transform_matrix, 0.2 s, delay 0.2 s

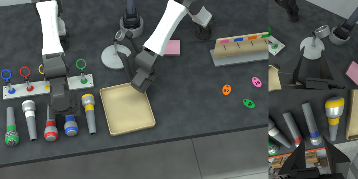R 422 -267 83, 16 1 -99, -4 100 1, 55. L 198 -43 106, -69 -46 -56, -51 86 -7, 50. Camera 1283 -83 1438, -56 4 -83, 9 100 -2
right matrix: -0.987 -0.039 0.155 0.422 -0.037 0.999 0.015 -0.267 -0.156 0.009 -0.988 0.083; gripper: 0.055
left matrix: -0.515 -0.511 -0.688 0.198 -0.240 0.857 -0.457 -0.043 0.823 -0.070 -0.564 0.106; gripper: 0.050

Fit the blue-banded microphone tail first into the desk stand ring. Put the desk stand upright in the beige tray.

right matrix: -0.985 -0.048 0.165 0.423 -0.046 0.999 0.016 -0.266 -0.166 0.008 -0.986 0.078
left matrix: -0.511 -0.494 -0.704 0.193 -0.236 0.868 -0.438 -0.047 0.827 -0.058 -0.560 0.102
